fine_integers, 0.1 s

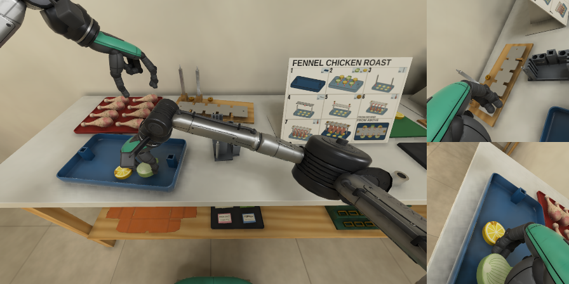R 437 208 47, -1 0 -100, 28 96 0, 50, tips 15 13 124, 23 77 125, 6 79 125, -10 43 56, -22 42 51. L 574 205 235, 1 -1 -100, -71 70 -1, 64, tips 15 -7 125, 24 -86 125, 6 -87 126, -9 -41 66, -21 -40 59. Base. Head 0 34. Camera 167 0 427, 71 0 -71, 0 -100 0
43705,20752,4699,-4440,-31030,48,4955,1527,1307,12443,2333,7656,12517,649,7867,12549,-1004,4322,5585,-2183,4172,5102,57352,20499,23505,-12113,28948,-194,6419,1488,-723,12463,2366,-8627,12543,614,-8658,12562,-949,-4062,6640,-2109,-3959,5917,0,0,0,17,6013

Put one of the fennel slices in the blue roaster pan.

43371,20916,3751,-4442,-31028,41,3488,1527,2381,12357,2282,7271,12487,659,7176,12422,-1034,4264,5594,-2108,4093,5093,57358,20491,23523,-12109,28948,-195,6420,1498,-665,12438,2360,-8593,12538,608,-8711,12490,-951,-4065,6655,-2088,-3959,5919,-7,27,2,-6,6006
